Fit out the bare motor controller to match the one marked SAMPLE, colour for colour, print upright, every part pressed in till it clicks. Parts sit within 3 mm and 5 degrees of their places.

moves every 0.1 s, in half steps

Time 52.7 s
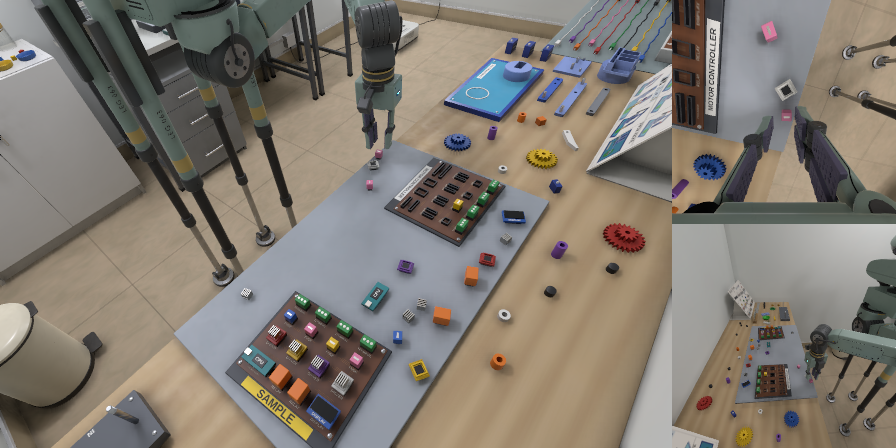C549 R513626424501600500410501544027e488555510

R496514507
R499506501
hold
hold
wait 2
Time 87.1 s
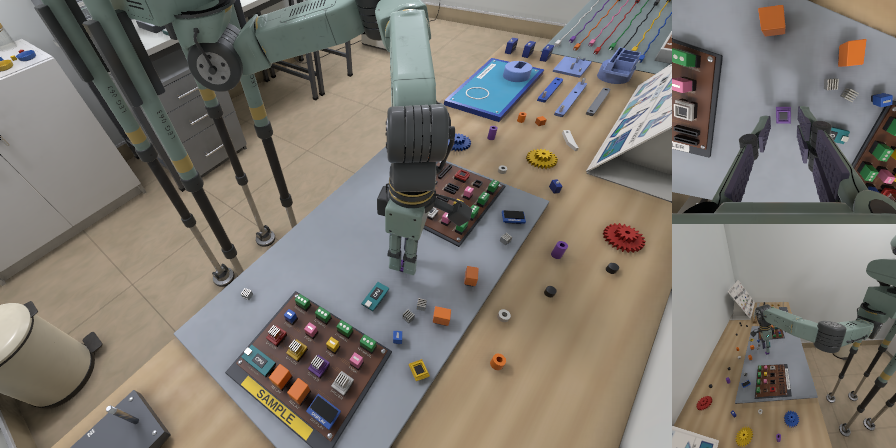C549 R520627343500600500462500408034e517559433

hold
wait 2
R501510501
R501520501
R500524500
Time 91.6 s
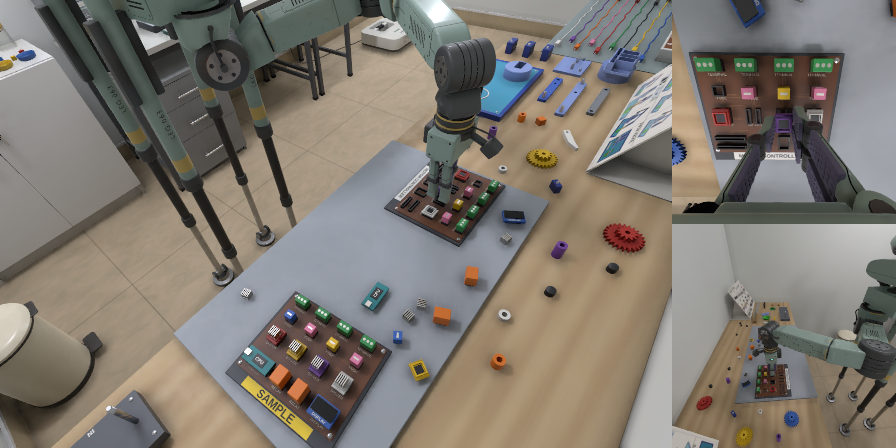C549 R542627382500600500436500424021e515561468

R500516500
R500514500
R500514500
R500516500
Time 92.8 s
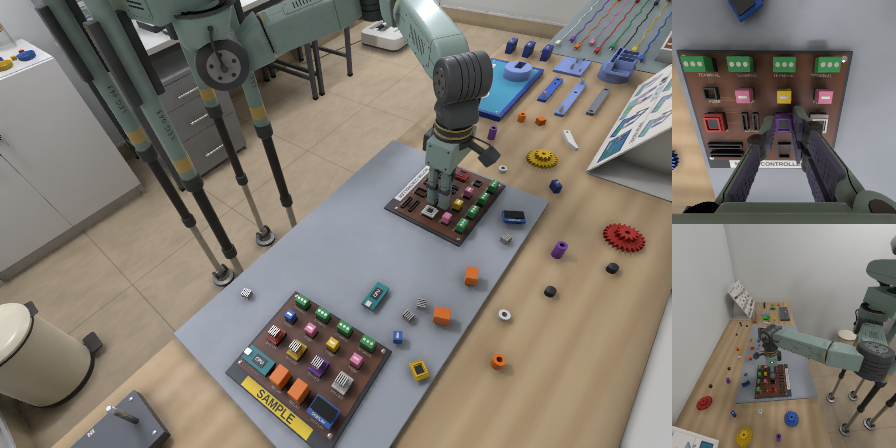C549 R542632382500600500436500423021e516563468

hold
hold
R500500500500500500510
R500500500500500500506
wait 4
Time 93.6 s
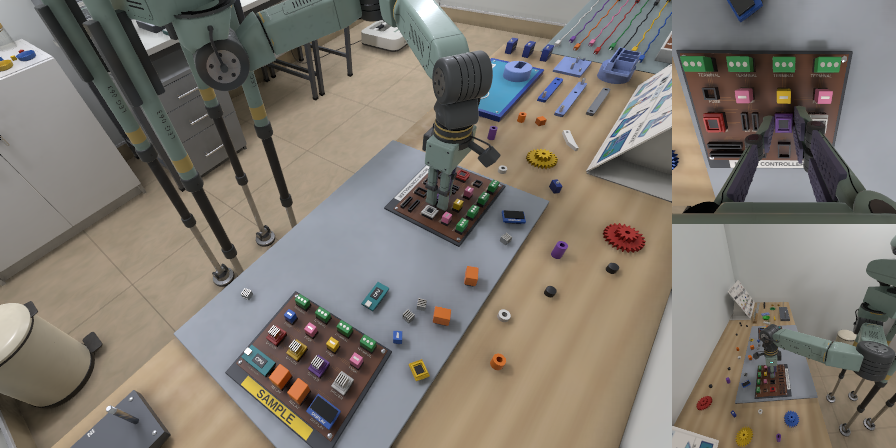C549 R542632382500600500436500424027e516563468

hold
R500500500
R500494500
R500482500
R500472497500502500495
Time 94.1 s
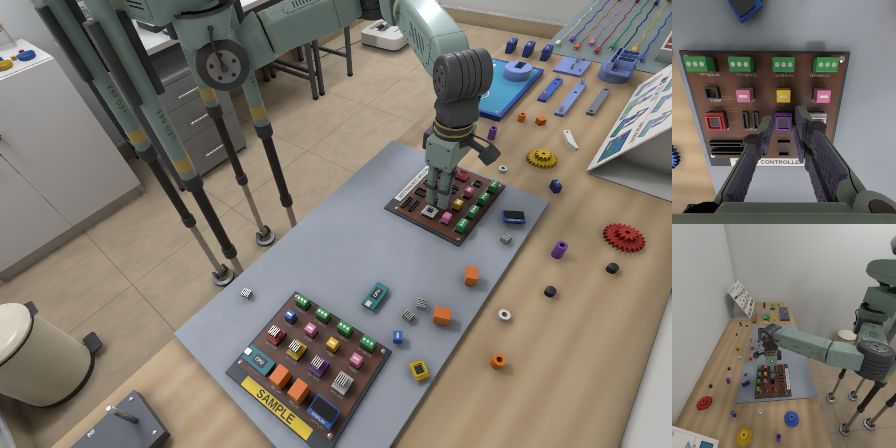C549 R542631382500600500436500424027e516562468

R499464493500506500500
R493466484500516500500
R488478473500526500500
R485490467500534500500
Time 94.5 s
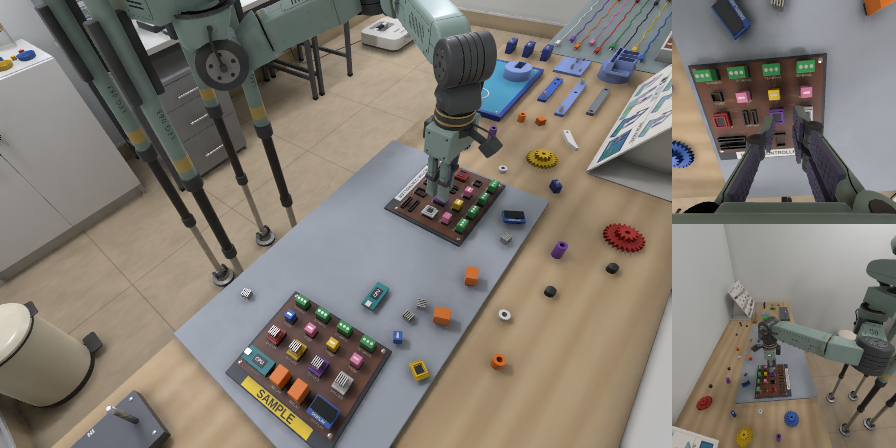C549 R541623379500600500427500432022e516559465

R485496464500538500500
R485500464500538500500
R484500463500538500500
R484500463500538500500
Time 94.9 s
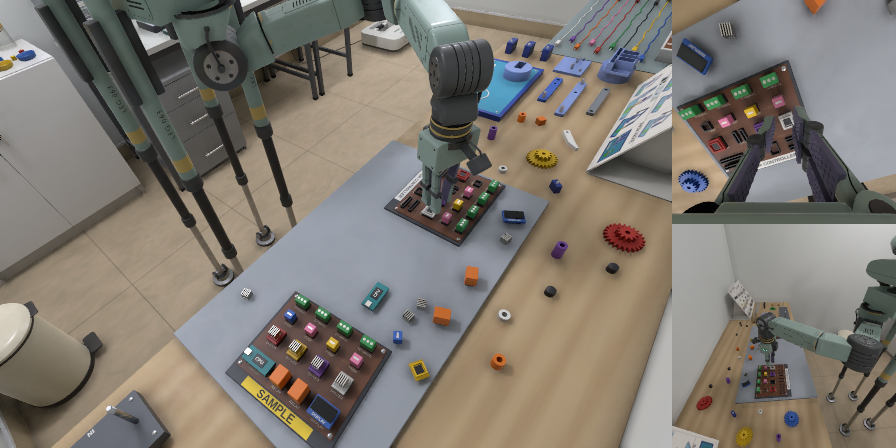C549 R538623370500600500410500456022e517560458

R485500464500536500500
R485500464500538500500
R484500463500538500500
R484500463500538500500
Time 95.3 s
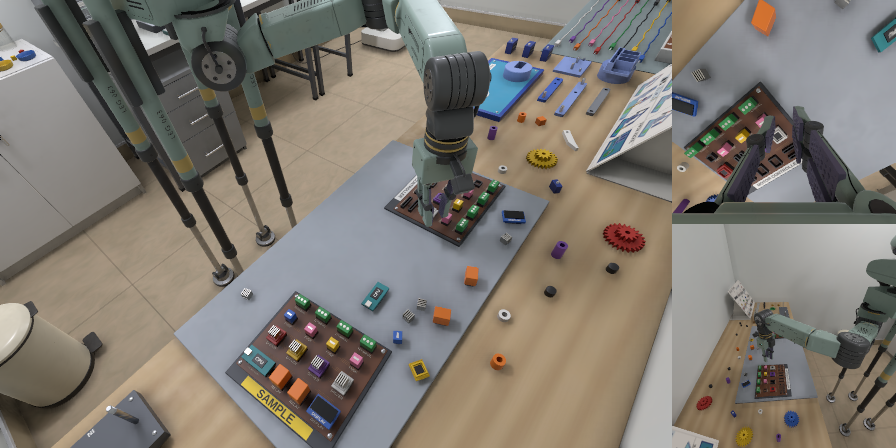C549 R534623362500600500401500484022e518561451

R484500463499538501500
R485500464499536501500
R485500464500536500500
R484500463499538499500
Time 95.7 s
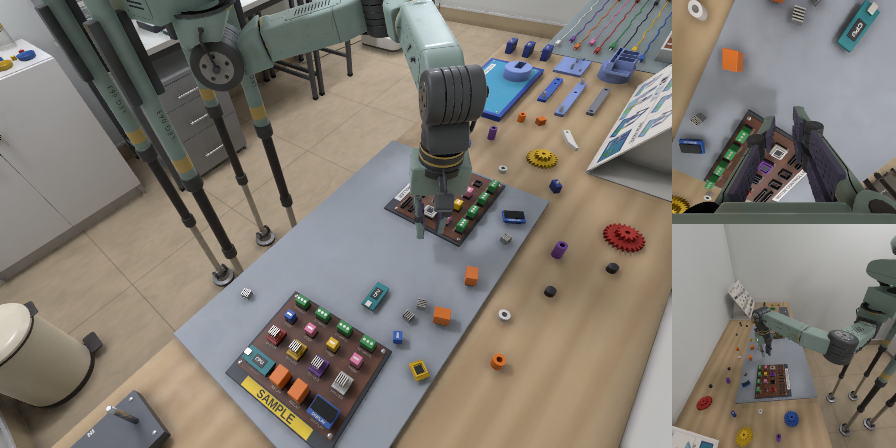C549 R531623354499600500401499512022e519563443

R484500463499538499500
R485500461500538500500
R485500461500538500500
R484502463500538500500
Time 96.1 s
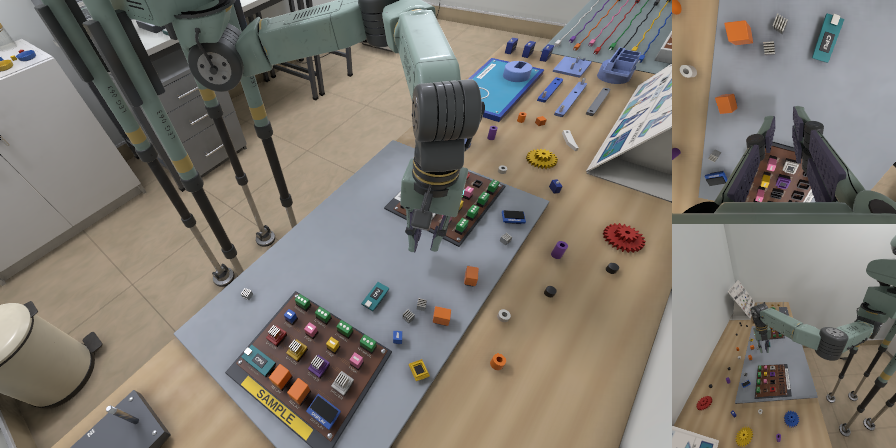C549 R528623347500600500407500537022e519564435

R485500464500538500500
R484500463499538499500
R484500463499538499500
R484500463500538500500
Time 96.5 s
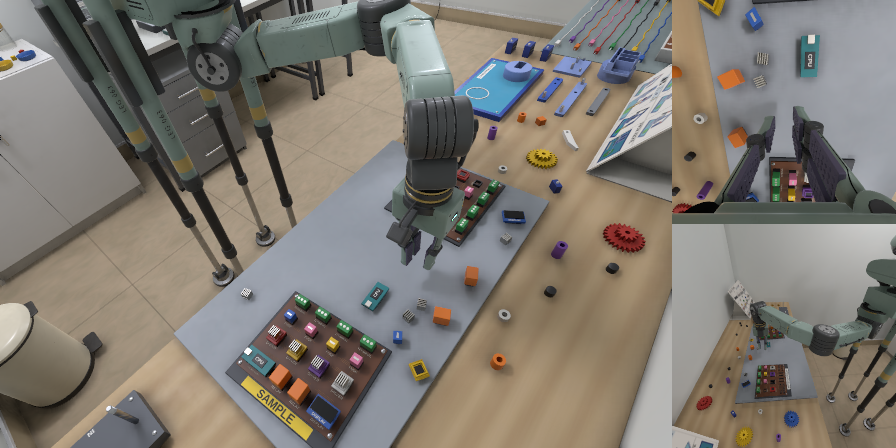C549 R525623339500600500422500563022e517565427

R485500464500538500500
R484500463499538501500
R484500463499538501500
R484500463500538500500
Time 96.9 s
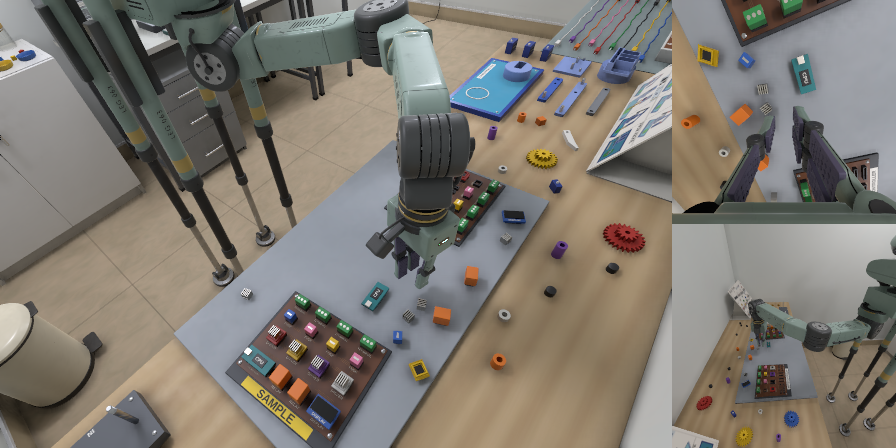C549 R521623330499600500443499582022e516566419

R484500463499538499500
R485500464499536499500
R484500463500538500500
R484500463500538500500
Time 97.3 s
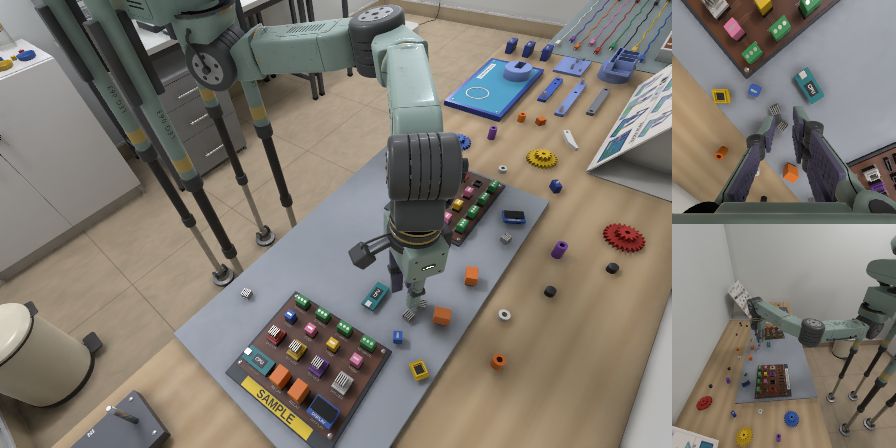C549 R517623321500600500473500596022e513567411

R484500463499538499500
R485500464499538499500
R484500463500538500500
R488502467500532500500
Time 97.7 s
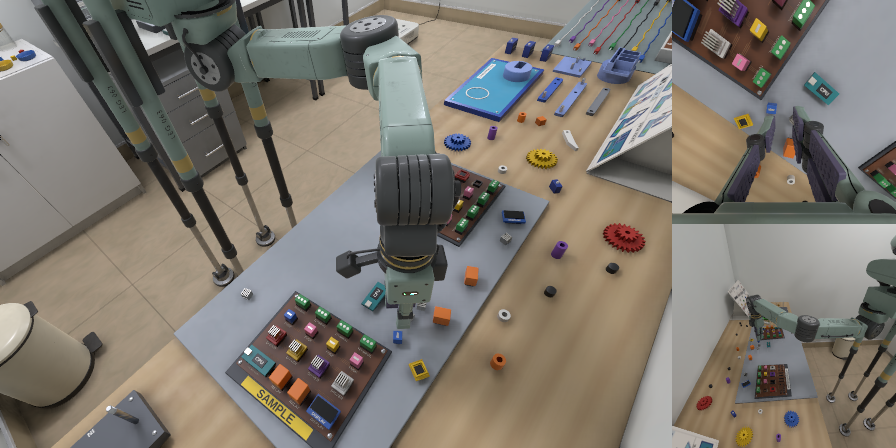C549 R514623313500600500503500600022e509567402

R491506476500524500500
R493508484500516500500
R496508493
R499506499497502500500
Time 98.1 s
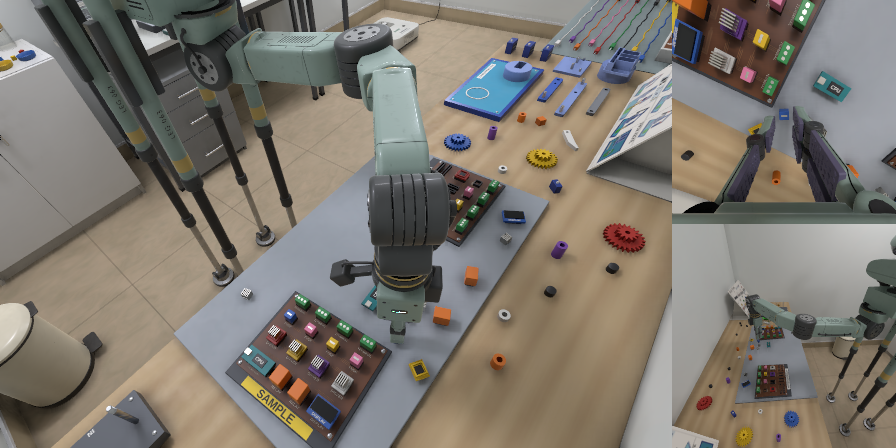C549 R512624309500600501515499599022e507568398

hold
R501500501500500500500
hold
hold
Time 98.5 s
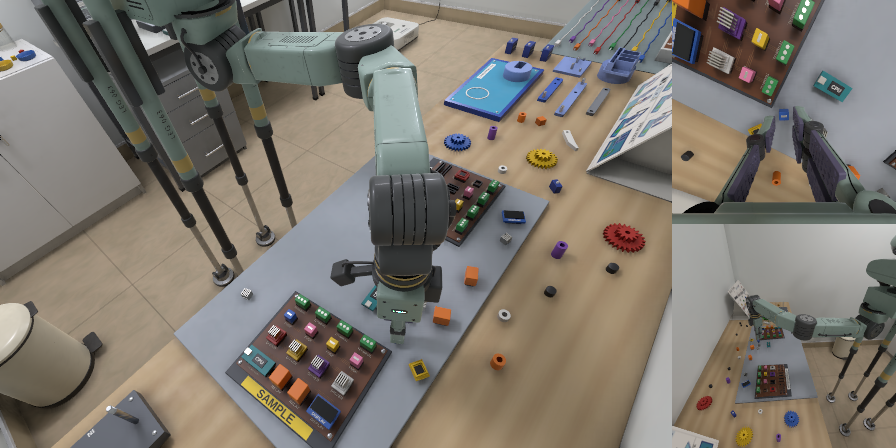C549 R512624309500600500516500599022e507569399

hold
R501508499500496500500
R503518500500494500500
R503524500
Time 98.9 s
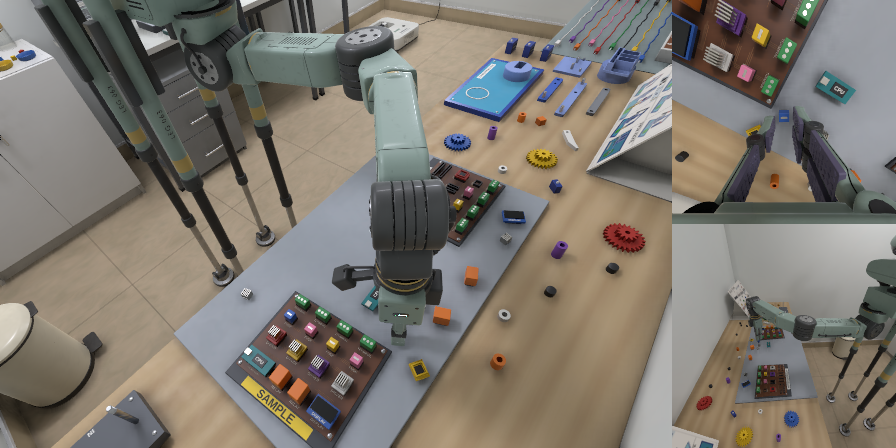C549 R513627309500600500513500599022e507570399

R501524499
R500524500
R500522500
R501516501
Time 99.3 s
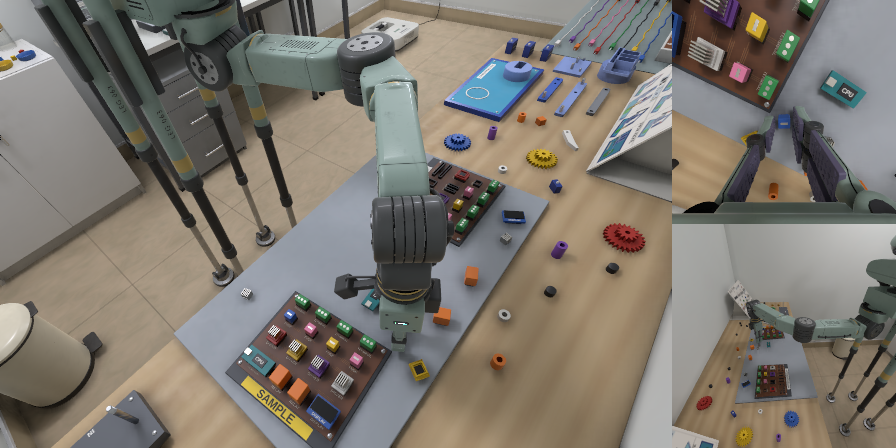C549 R513632309500600500513500599022e507572399

R500508500
hold
R500502500
R500502500500500500485
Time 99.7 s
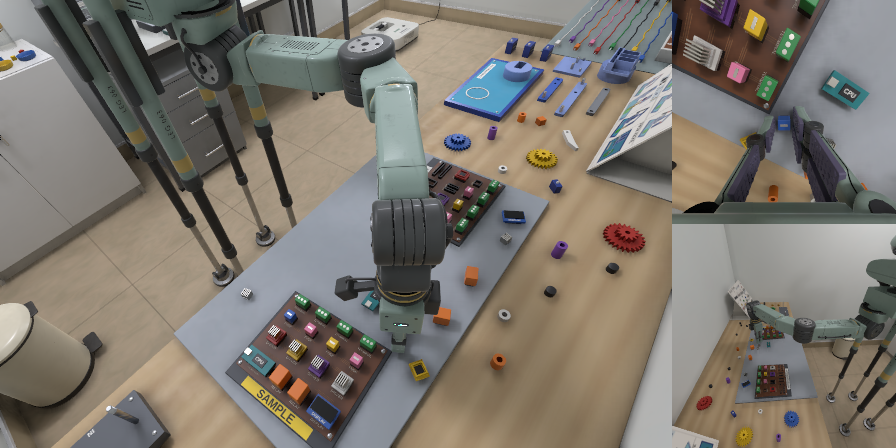C549 R513633309500600500513500599022e508573399

R500500500
hold
hold
hold
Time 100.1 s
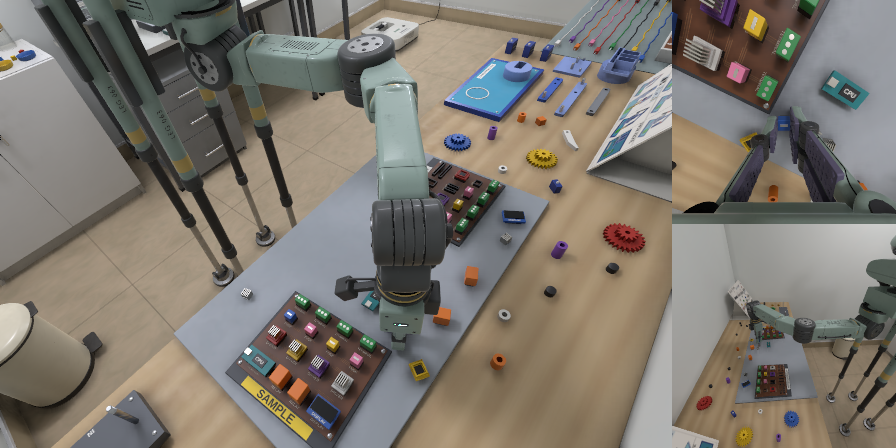C549 R513633309500600500513500599014e508573399

hold
hold
hold
hold
hold
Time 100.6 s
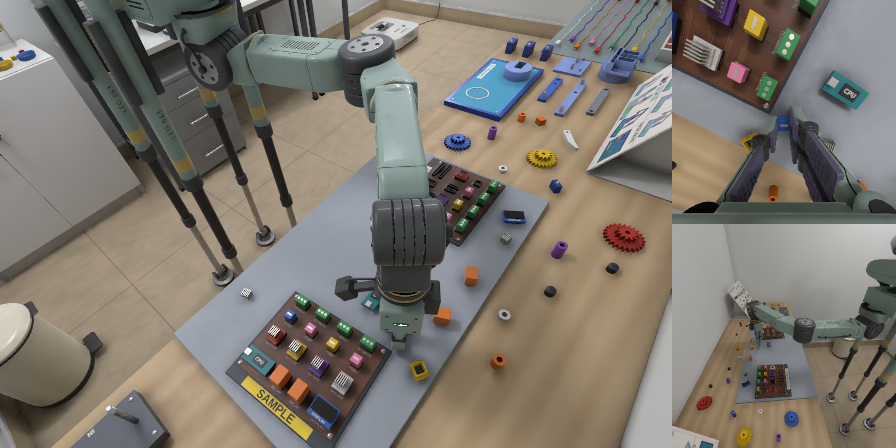C549 R513633309500600500513500599014e508573399

R500488500
R500476500
R500462500
R501454501500498500500
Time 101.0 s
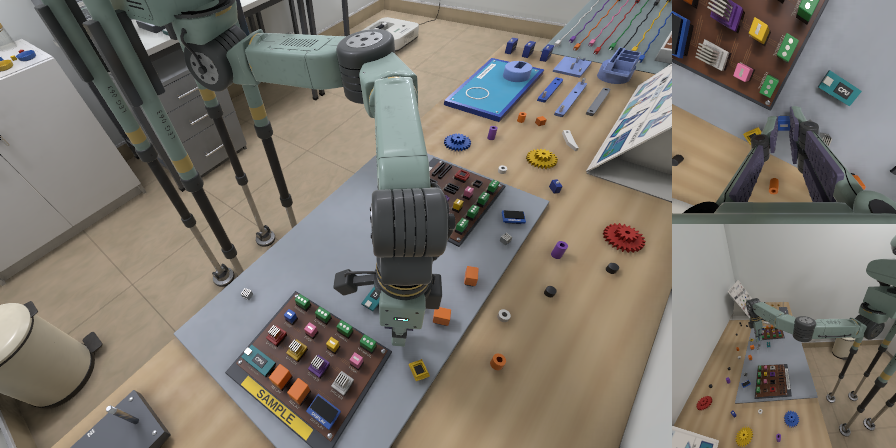C549 R513628309500600500513500599014e507570399

R504456507500494500500
R508466514500488500500
R515480524500478500500
R522494534500470500500
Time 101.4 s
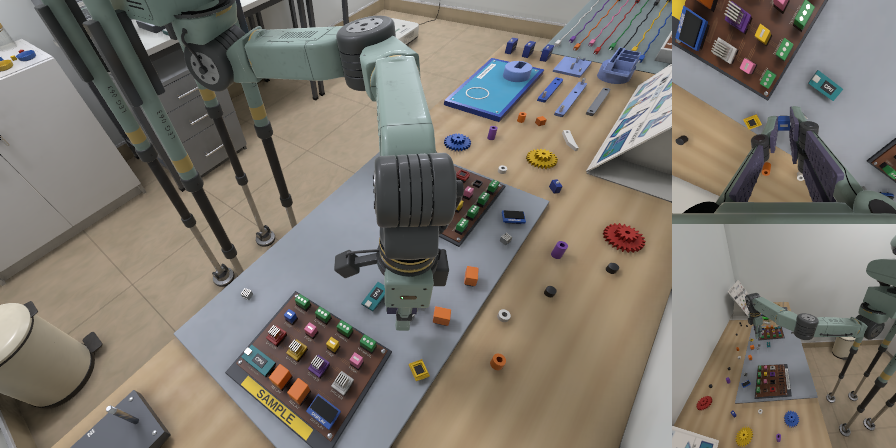C549 R515620312500600500503500600014e509566402

R526500542501464501500
R526500542501462501500
R526500542500464500500
R524500543500464500500
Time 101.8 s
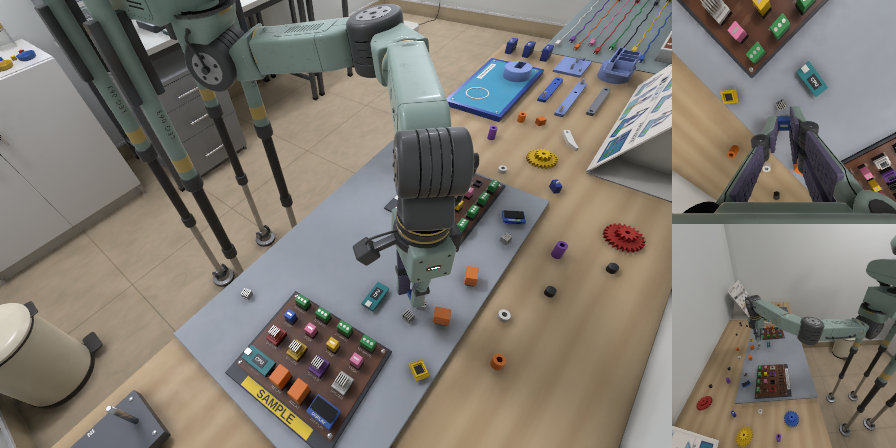C549 R520620322500600499475501597014e513565411

R524500543501462501500
R526500542501462501500
R526500542500464500500
R526500542501464499500
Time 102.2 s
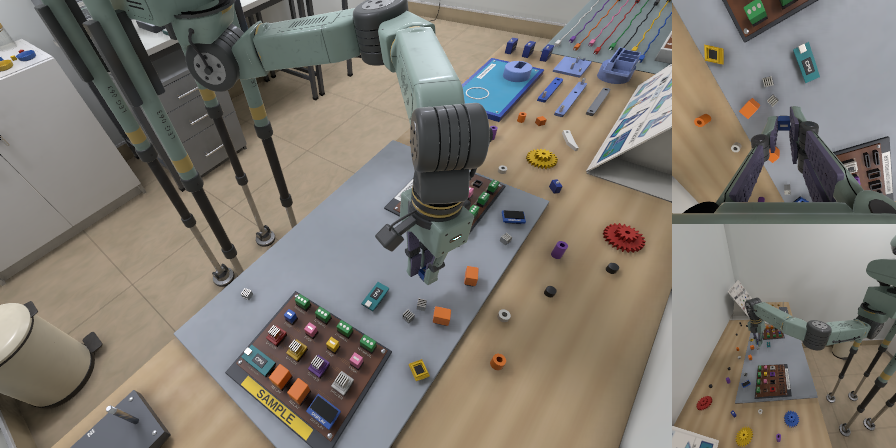C549 R526620331500600499449500586014e516565421

R527500543501462499500
R527500543501462501500
R527500543501462501500e508502540
R526500542500464500500e508504540
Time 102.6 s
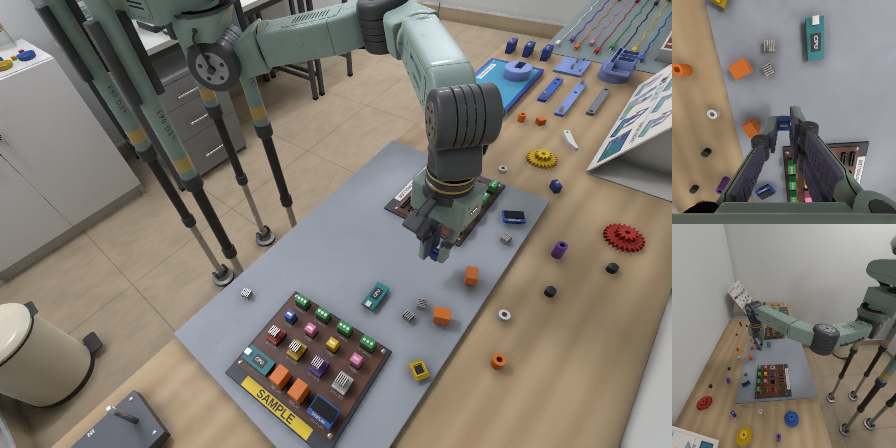C549 R532620341500600500426500567014e518564429

R526500542500464500500
R526500542500462500500
R526500542500462500500
R526500542501464501500
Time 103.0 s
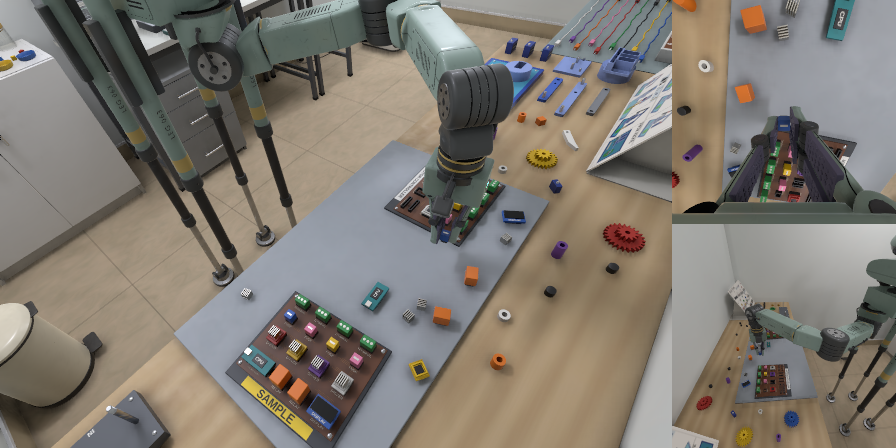C549 R538620350500600499410500544014e519564438

R524500543501462501500
R526500544501462499500
R527500543501462499500
R526500542500464500500
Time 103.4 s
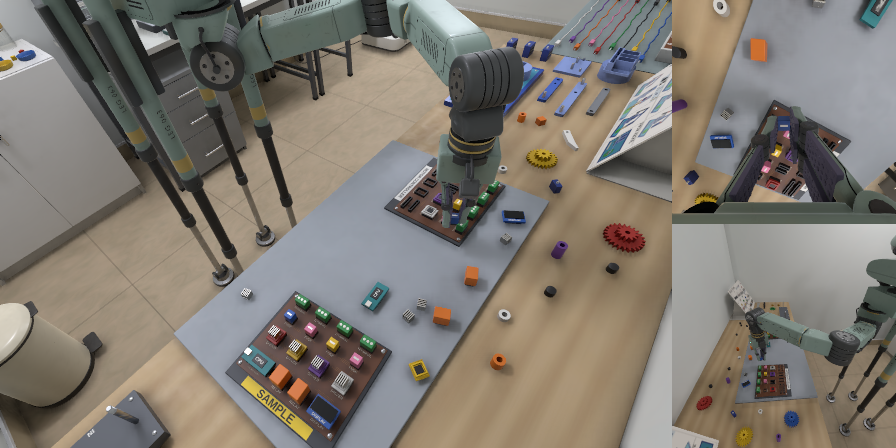C549 R543620359500600500401500516014e519563446

R526500542500464500500
R527500543500462500500
R526500542500462500500
R526500542500464500500
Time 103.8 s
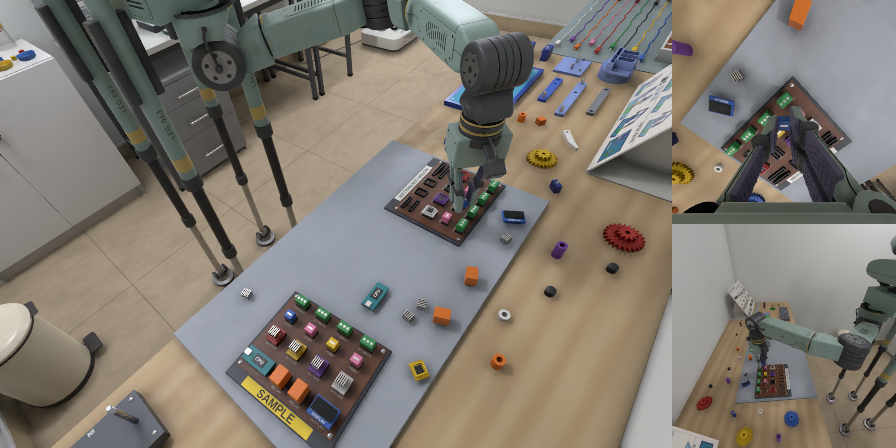C549 R548620368500600500400500491014e518562454

R526500544500462500500
R526500542500462500500
R526500542500464500500
R526500542501462501500
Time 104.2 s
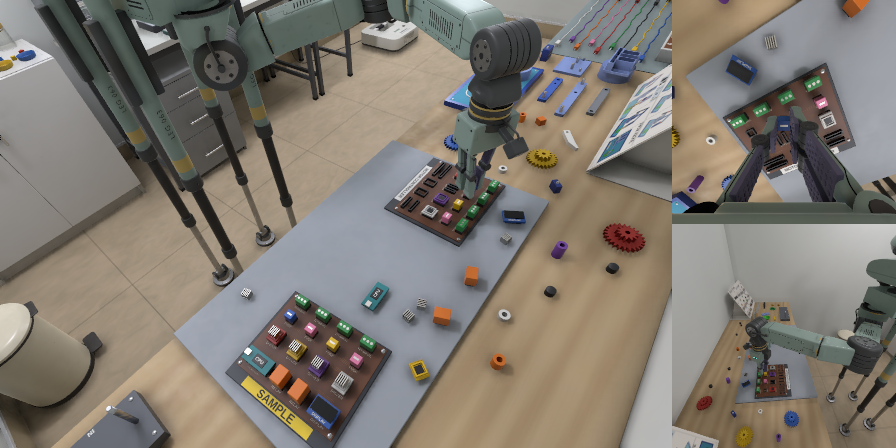C549 R555620378500600500409500459014e517561461

R526500542501464501500
R526500544501462499500
R524500543501462499500
R523502539500466500500
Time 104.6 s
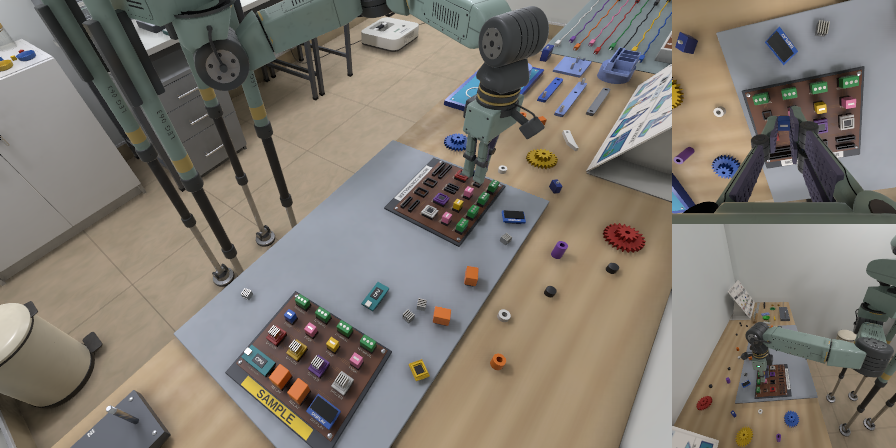C549 R560620388500600500424500435014e516560466

R520508533500472500500
R515514522500480500500
R508516512
R501516504500496500500
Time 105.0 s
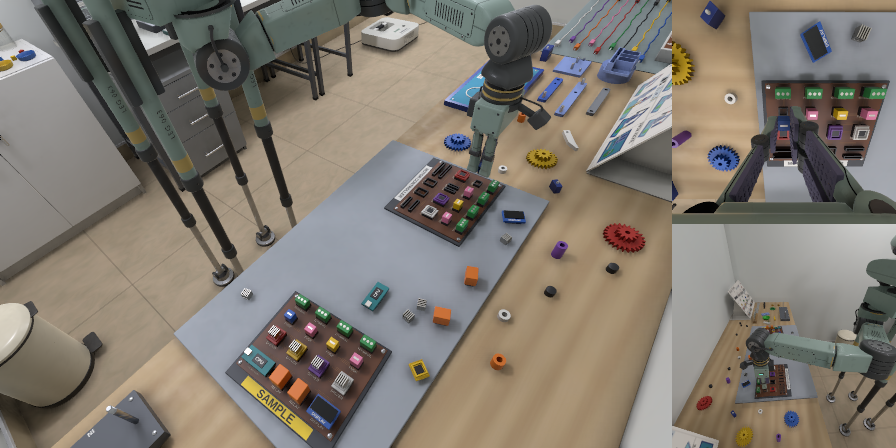C549 R563623393500600500435500424014e515561469

R500510500
R500502500
hold
hold
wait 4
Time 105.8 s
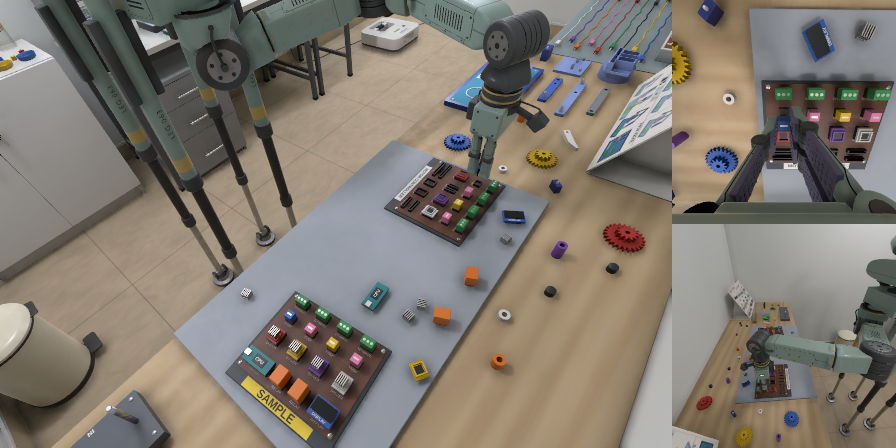C549 R563624393500600500436500423014e515562469

R501510499
R501518499
R500520500
R500518500
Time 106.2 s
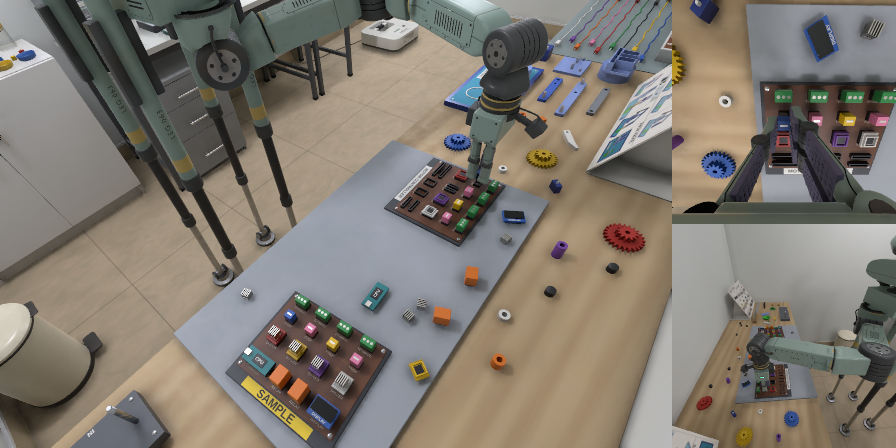C549 R563627393500600500436500423014e516563469

R500516500
R500516500
R500514500
R500518500
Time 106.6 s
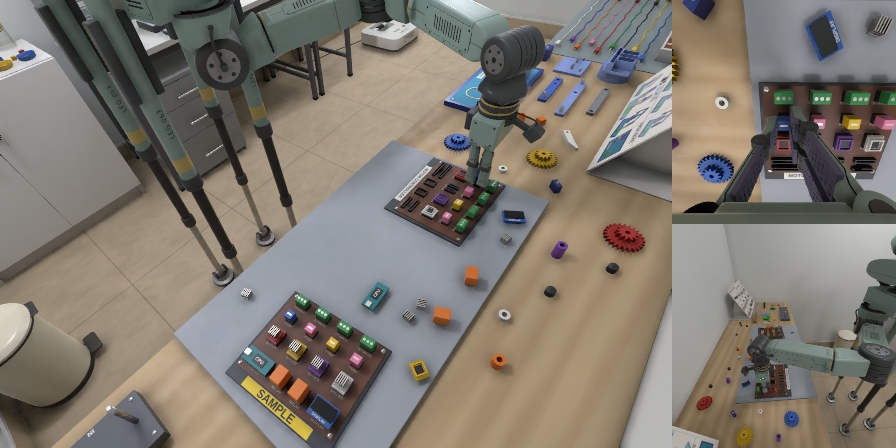C549 R563630393500600500436500423014e516564469

R501522499
R501526499
R501524499
hold
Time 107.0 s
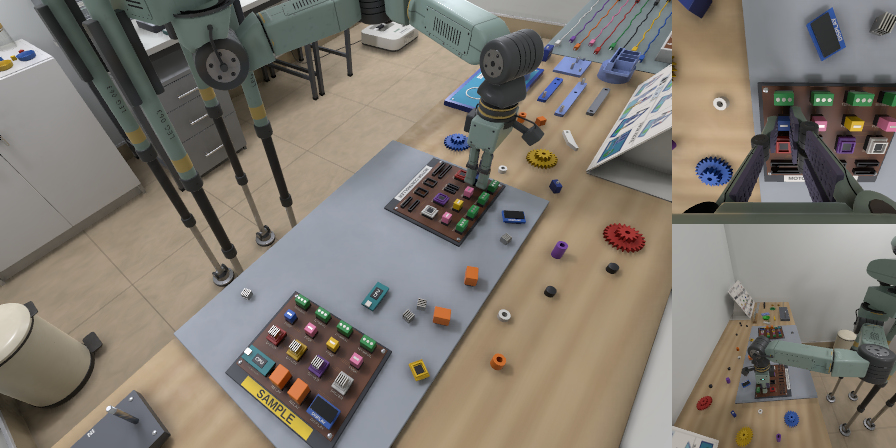C549 R563631393500600500436500423014e516565469

R500508500
R500500500
R500498500
hold
hold
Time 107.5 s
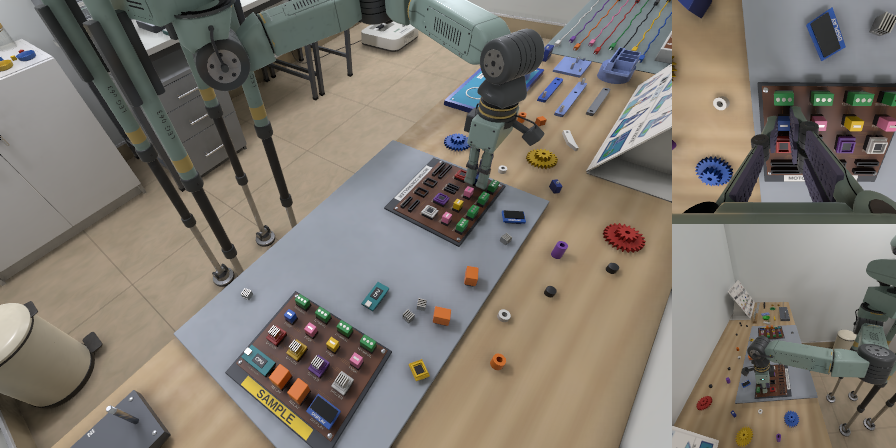C549 R563631393500600500436500423014e516565469

R501498499500500500510
R501498499500500500506
R500498500
hold
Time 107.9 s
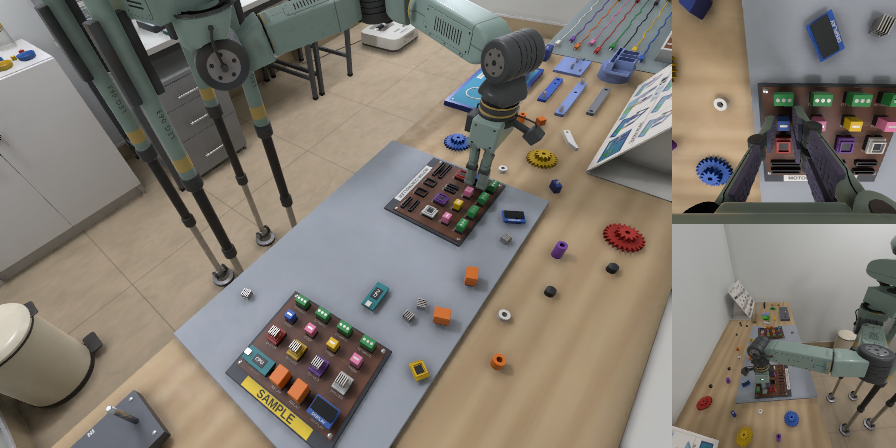C549 R564631393500600500436500423020e516565469

R500494500
R500484500
R495474489500502500514
R488468473500506500500
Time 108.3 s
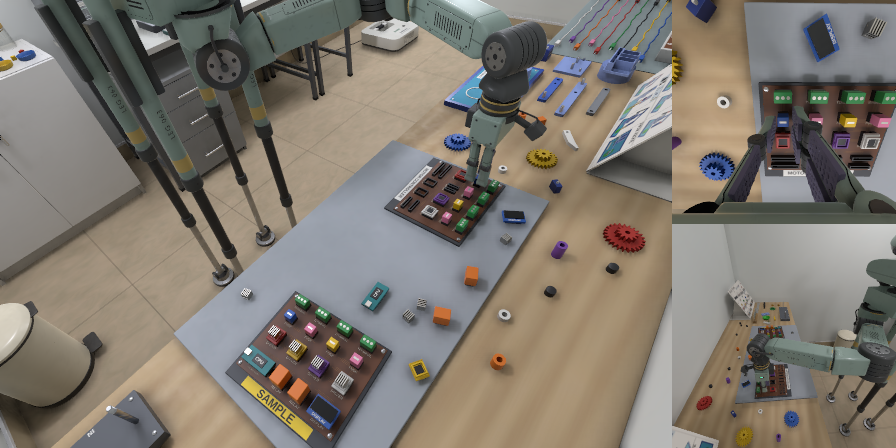C549 R563628393500600500436500424020e516563469

R476472448500510500500
R464482424500512500500
R457492411500514500500
R454498403500516500500
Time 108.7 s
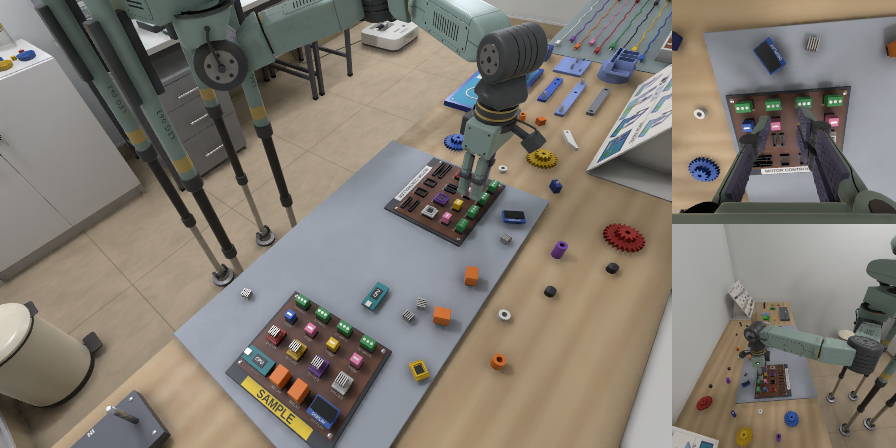C549 R556623377500600500429500430034e517561458

R454500403500516500500
R454500403500516500500
R454500403500516500500
R453500401499518499500
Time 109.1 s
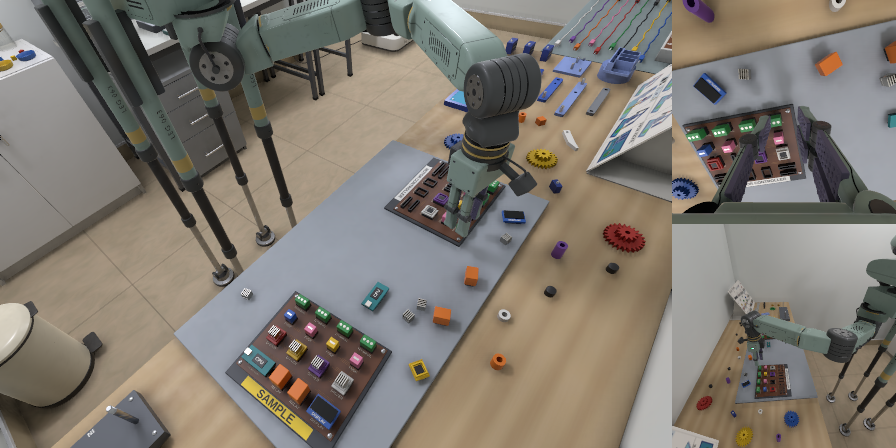C549 R546623355499600501421500439034e518561441

R453500401499518499500
R454500405500516500500
R454500403499516501500
R453502401499516499500
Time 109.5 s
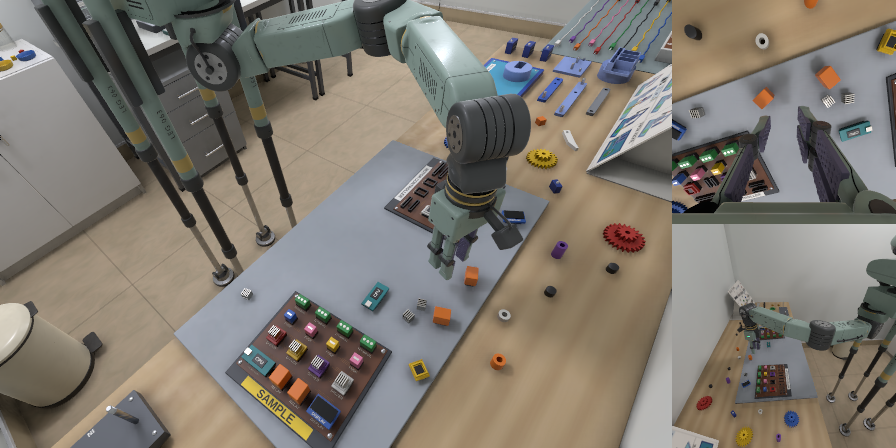C549 R537623336499600501414500449034e516562421

R453502401499516499500
R454500403499516499500
R454500403499516499500
R454500405499516499500
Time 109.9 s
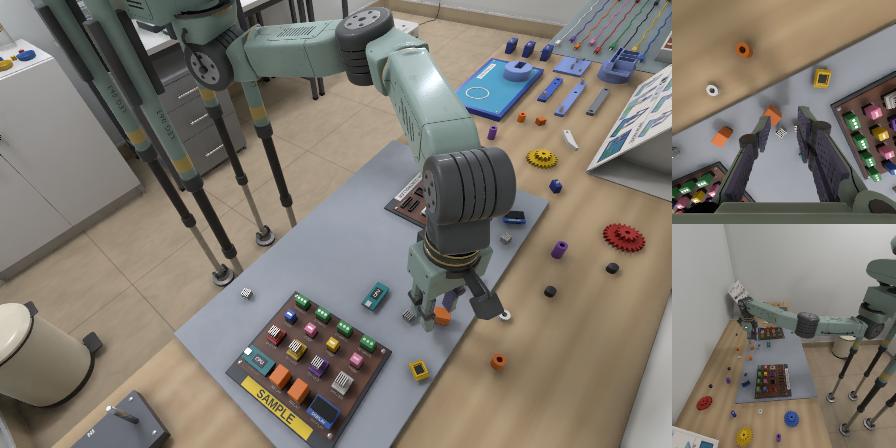C549 R526623312500600501408500461034e507565399

R461502418499514499500
R470506437499512499500
R483508461
R495508483497502500500
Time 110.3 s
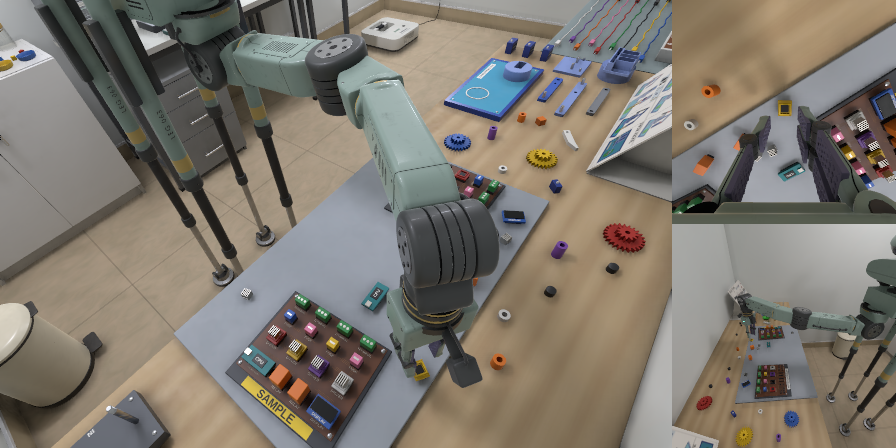C549 R519624298500600501405500469034e496567384

R500506494
hold
hold
hold
hold
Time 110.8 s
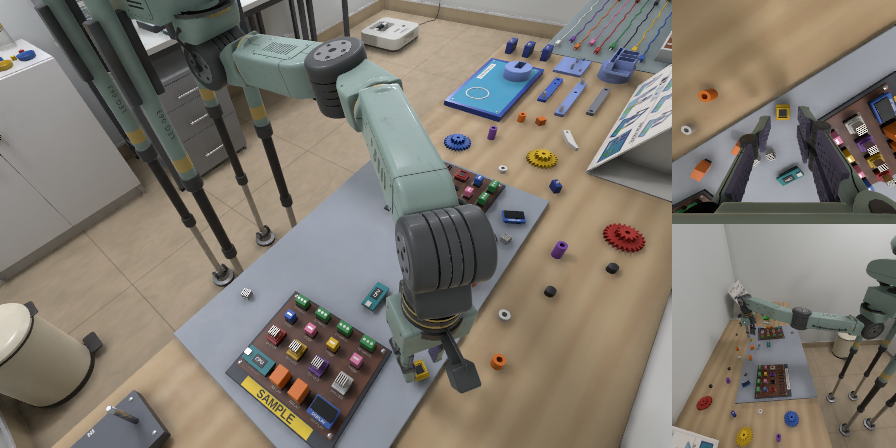C549 R519624297500600500405500469034e496567384

hold
R501510501
R503518500
R503526500
